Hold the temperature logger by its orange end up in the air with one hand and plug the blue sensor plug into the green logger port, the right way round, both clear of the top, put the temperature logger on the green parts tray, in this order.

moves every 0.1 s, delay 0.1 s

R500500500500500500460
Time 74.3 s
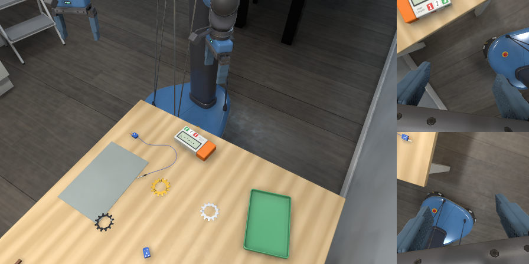C553 R407641453498599484400499506094e424612534 L514660434493599491466506594094e511626515

R496500502500496502460 L495500501500501501500
R490500506501489505460 L487500503501503502500
R479502512502479509500 L473500506502506503500
R469505518504468513460 L457501510502510505500
R463506523507461516468 L447501512502512507500
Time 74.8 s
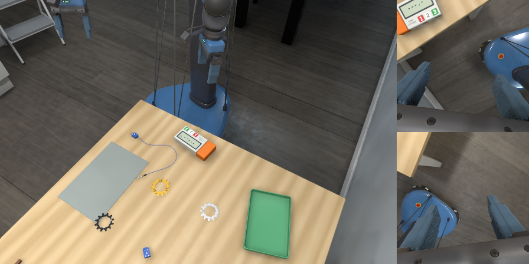C553 R398642458490598485404487474057e423614538 L502661436487599494475503597094e513625516

R461507526510459517500 L442501514503513509500
R462508528514458515500 L441501515504514509500
R463509529517458514500 L442501516504514509500
R465511531519458512500 L444501517503514510500
R468512532522458510500 L446500519503514510500
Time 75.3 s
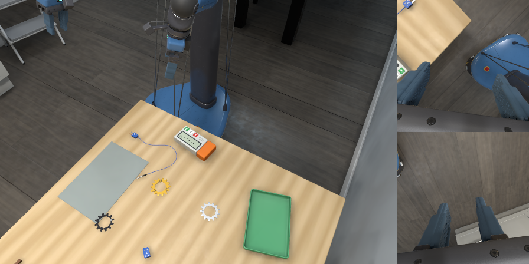C553 R377647473471596496459484410040e421618546 L470661445472596505501495600094e515626513

R469509534524459509500 L447500521504514509500
R470507535525460507500 L449500522504514509500
R472505535527461505500 L452500524503514510500
R473503536528461504500 L455500526503514510500
R476502536529462501500 L457500527504514509500
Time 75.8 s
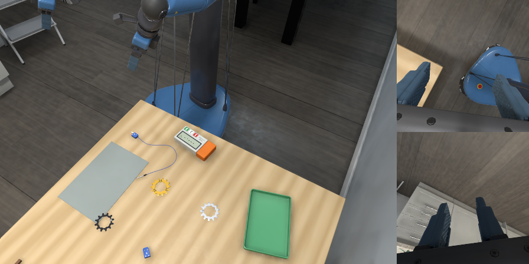C553 R361651493456589513533530411040e421621554 L443662458460590520529491595094e514626508

R478503537531464499500 L460500529504514509500
R479504536533465497500 L463500531503514509500
R481505536534466494500 L464499532503514509500
R483506536534468491500 L466500534504514510500
R485508535535470489500 L469500536504514509500
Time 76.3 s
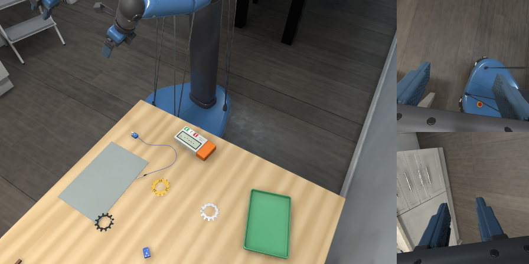C553 R349653513448579533578560480040e422622560 L422662475455581538555492583094e510626504

R487509535536471487500 L471499537503514509500
R489511534536473484500 L472500538503514509500
R491513531535475482500 L474500537504513509500
R492513529533477481500 L477499534504512508500
R494512523527482484500 L482499527503510507500
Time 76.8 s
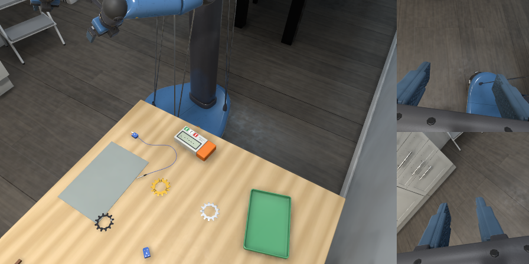C553 R343660531448565555582521553040e421623563 L408662495455571554575497566094e504626501

R497509516519488488500 L487499519502507505500
R499504509511494493500 L493500510
L498499504500501501500
hold
hold
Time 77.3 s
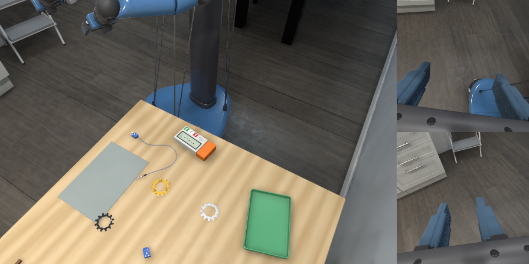C553 R342663536449560561577500564040e421623563 L404662501455568558579500561094e502625501

R500500500
B500502501
B502508502
L501500499 B503516503
B505524505
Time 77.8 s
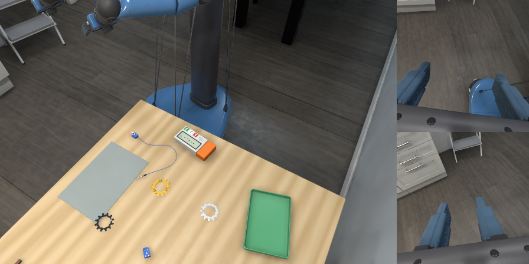C553 R343663534448560561576500565040e422623561 L405662499455568558579500561094e503625500

B506531508
B507538510
B508544511
B510550512
B510555513
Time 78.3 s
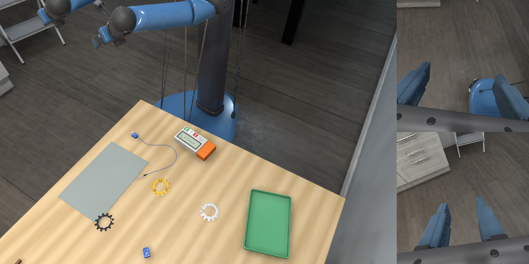C553 R358663508446560559574500568040e436623538 L422662476453568556576500564094e520625480

B511559514
B511562515
B512565516
B512567517
B513568517
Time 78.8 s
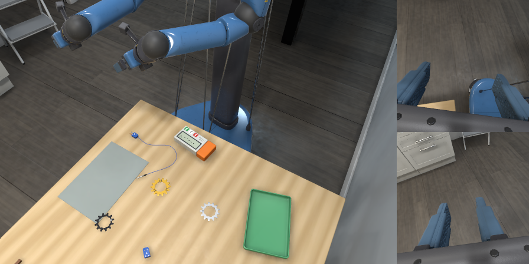C553 R382663471442560556570500572040e458623506 L448662443450568553572500569094e546625453

B512568516
B512567516
B512565516
B512562515
B511559514
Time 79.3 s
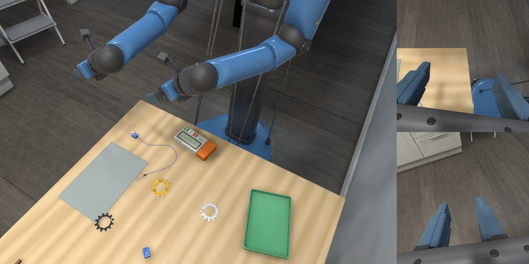C553 R410663434439560552565500576040e484623474 L477662410446568550568500573094e574625427

B510554513
B509549512
B508543511
B507537509
B506530507
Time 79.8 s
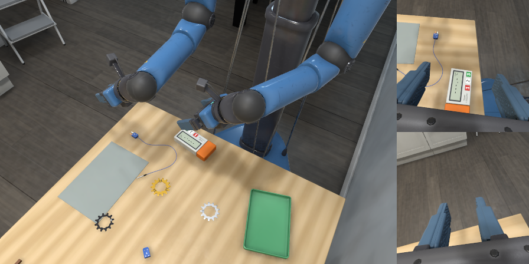C553 R431662409437560549562500579040e503623453 L499662388444568548565500576094e595625409

B504522506
B503514504
B502507502
hold
hold
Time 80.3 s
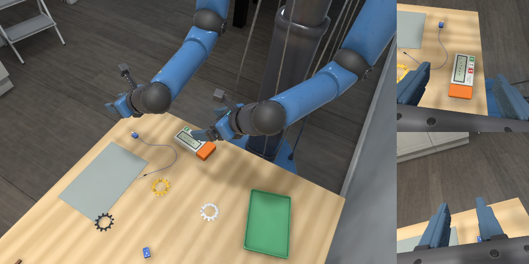C553 R437662402436560549561500580040e508623447 L506662382443568547564500577094e601625405

hold
hold
hold
hold
hold
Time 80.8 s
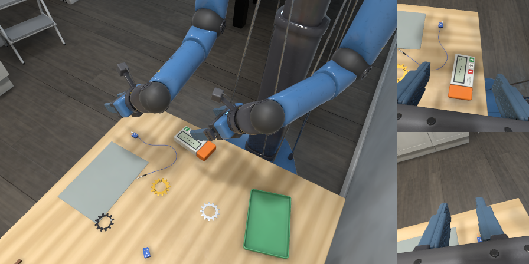C553 R437663403436560548561500580040e508623447 L505662382444568547564500577094e601625405

hold
L499506502500500500492
L500515503
L501526504
L501536505
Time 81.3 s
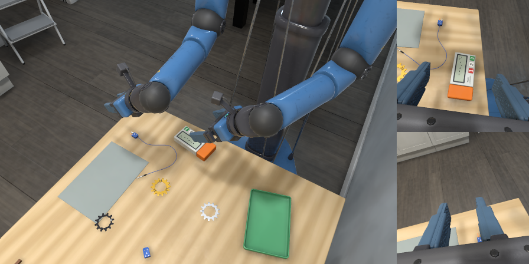C553 R437663403436560548561500580040e508623447 L505667383444568547564500577094e601625405

L501542506
L501544507
L500542506
L500538504
L501532501
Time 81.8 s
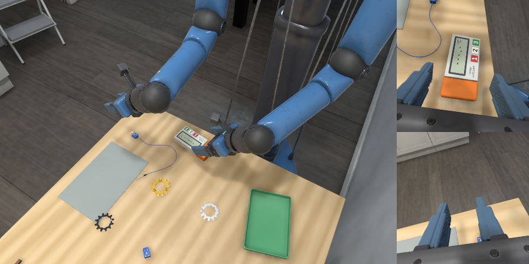C553 R437663403436560548561500580040e508623447 L505692387444568547564500577086e599625404

L501525500
L500516499
L501509500
hold
L500500500
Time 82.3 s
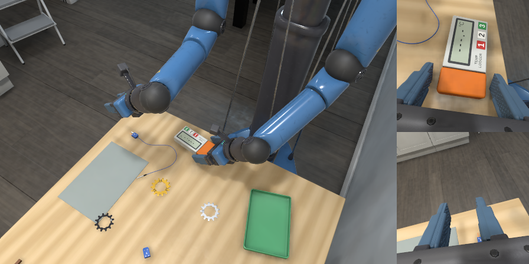C553 R437663403436560548561500580040e508623447 L505701387443568547564500577086e596625401

hold
hold
L500500500500500500460
L500500500500500500460
L500499500500500500460
L500499500500500500460
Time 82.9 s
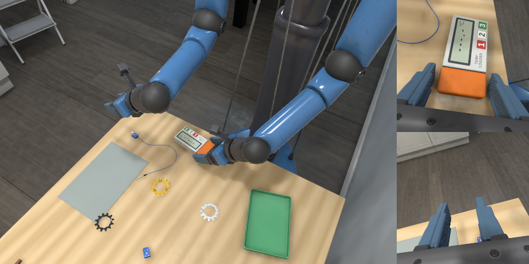C553 R437663403436560548561500580040e508623447 L505701387444568547564500577070e596625401

L500500500500500500490
L500500500500500500490
L500499500500500500490
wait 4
L500500500500500500510
L500500500500500500507
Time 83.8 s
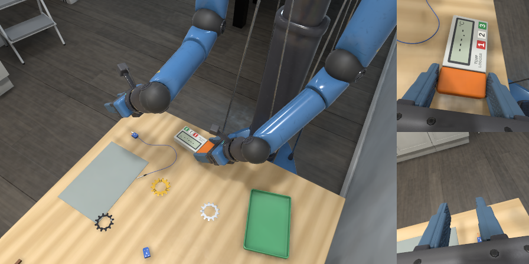C553 R437663403436560548561500580040e508623447 L505701387444568547564500577069e596625401

hold
hold
L501500500
L502500498
L503499498500500500460
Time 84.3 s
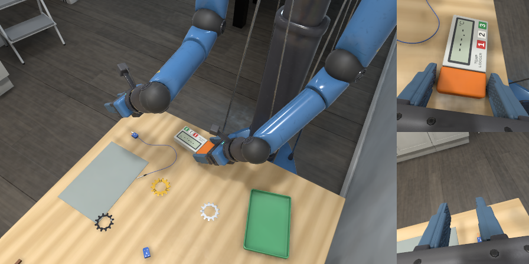C553 R437663403436560548561500580040e508623447 L506701387444568547564500577076e596625401

L501499499500500500460
L500500500500500500460
L500500500500500500490
L500500500500500500490
L500500500500500500490
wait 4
L500493500
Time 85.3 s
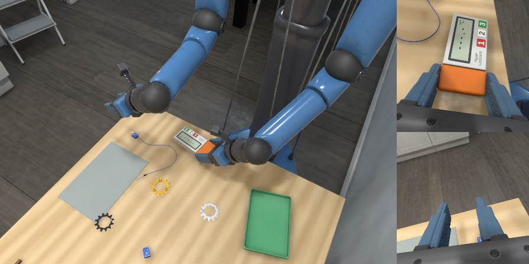C553 R437663403436560548561500580040e508623447 L506701386444568547564500577065e596625401

L501485498
L501478490500499500500
L502474480500498501500
L504476465501497501500
L505481453501496500500
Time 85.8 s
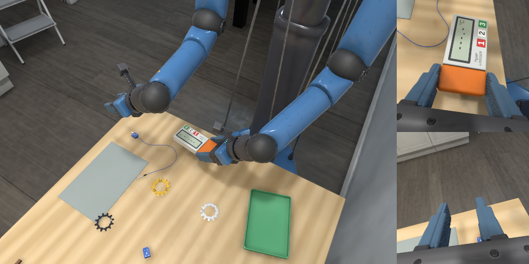C553 R437663403436560548561500580040e508623447 L507691379442568545562500578065e599625402

R503501498 L504483447500496500500
R507503496 L504484445500496500500
R519508491 L506485446500496500500
R531512485 L506484447500496500500
R540515480 L506484448500496500500
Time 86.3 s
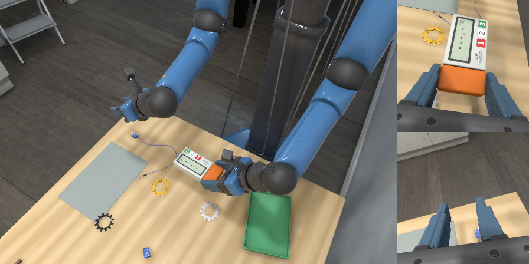C553 R445666399436560548560500580040e510623445 L510681347439568541555500583065e591621386

R543517479 L505485451499496500500
R534513483 L504489463499497500500
R522509490 L502493476500498500500
R510504496 L501496489
R502501500
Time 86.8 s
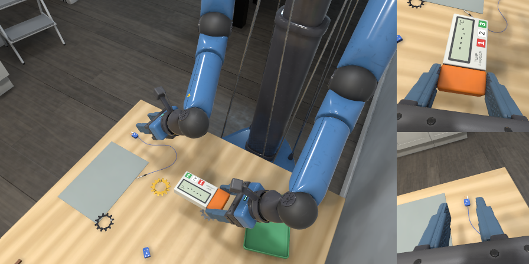C553 R461672391436559549561500580040e513621440 L512676329437568538551500586065e588615374

R500500501 L500499501
hold
hold
B498497502
B496493504
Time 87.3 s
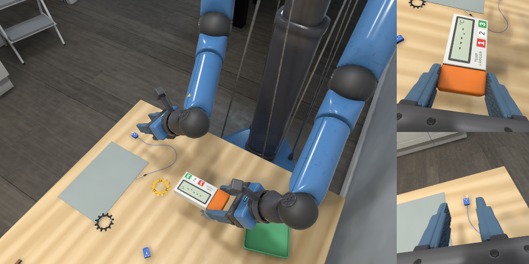C553 R461672391436560548561500580040e513621440 L512676329437568537551500586065e588615374

B496493503
hold
hold
hold
hold
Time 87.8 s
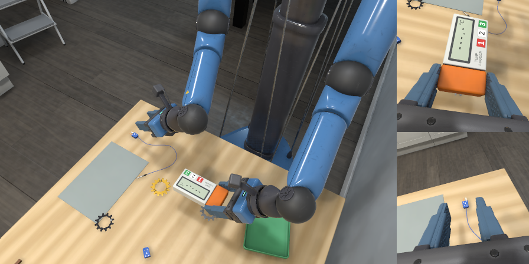C553 R459672393436560548560500580040e511621442 L511675332437568537551500586065e587615377

R498506501500500500492
R493513506
R487523511500500500500
R482532512
R481536512
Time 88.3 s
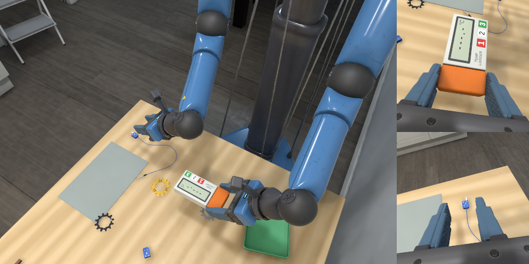C553 R456680395436560548560500580032e511621442 L512676331437568537551500586065e587615376

R481537512500499500500
R484533510
R488527508
R492518505
R496510504
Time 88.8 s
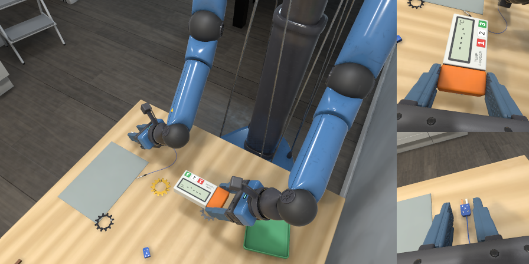C553 R446699401435559548560500580032e505619436 L512676331437568537551500586065e587615377

hold
hold
hold
hold
R500500500
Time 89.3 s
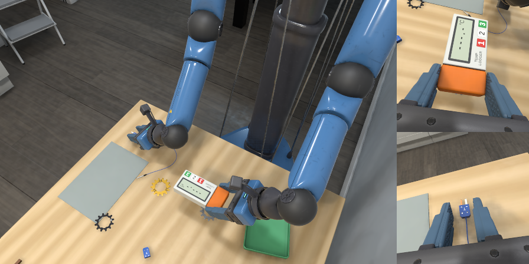C553 R446700402435559548559500580032e505619435 L512676331437568537551500586065e587615376

R500501500
R500502501
R500503501
R500504501
R500503500
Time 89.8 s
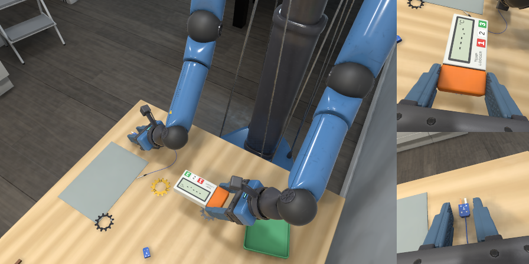C553 R446701402435559548560500580032e504618434 L512676331437568537551500586065e587615376

R500503500
R500500500
hold
hold
hold
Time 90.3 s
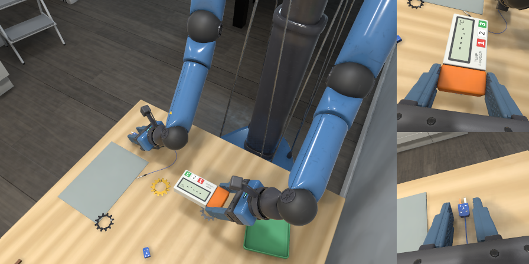C553 R446701402435559548560500580031e504618434 L512676331437568537551500586065e587615376

hold
hold
R500500500500500500469
hold
hold
hold
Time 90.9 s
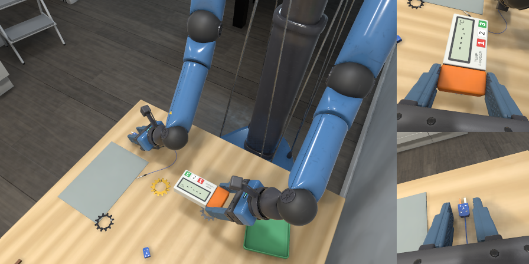C553 R446701402435559548560500580021e504618434 L512676331437568537551500586065e587615376

R500499501
hold
R500500501
hold
hold
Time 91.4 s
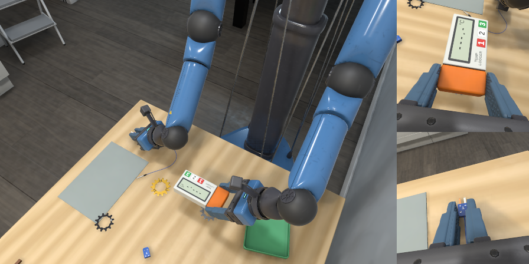C553 R446701402435559548560500580015e504618434 L512676331437568537551500586065e587615376

R500494500 L499499502
R501487500499499499500 L498499505
R504482499499495500500 L496499509
R508479498500489501500 L495499512
R513481496501482501500 L494499513
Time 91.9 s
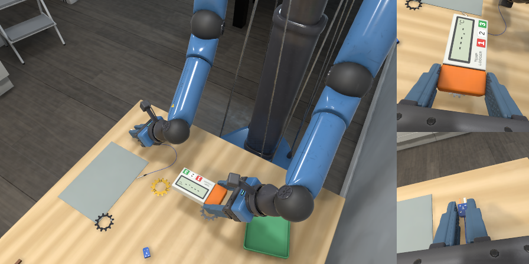C553 R448694401432560542552500585015e509622445 L510676334437568537551500586065e588617379

R518485494500476500500 L493499513
R520487493500473500500 L494499513
R521488492500472501500 L494499513
R522488491500472501500 L493499513
R523489491500472500500 L493500513
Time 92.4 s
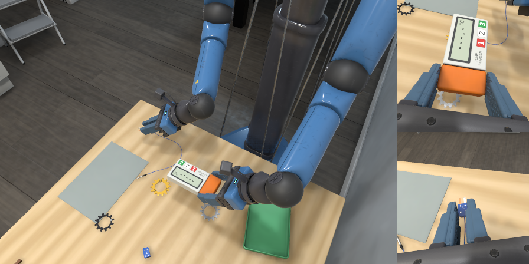C553 R459686397420560504506500600015e517626470 L506676341437568537551500586065e588619384

R523489491499472500500 L493500513
R524489492499472501500 L493499512
R525489492500472501500 L494499513501500501500
R525489492500472500500 L494499513
R526489492499472500500 L493499512
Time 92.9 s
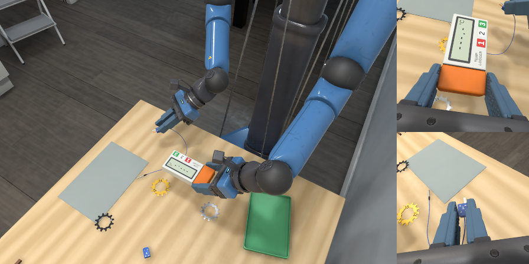C553 R473680392429560463454500589015e517624491 L502676348437568537550500586065e588620388

R527489492499472500500 L493499512
R526490492500472500500 L494499513
R524490492500474500500 L494500513
R517491489500479499500 L495500510
R509494487499485499500 L496499507
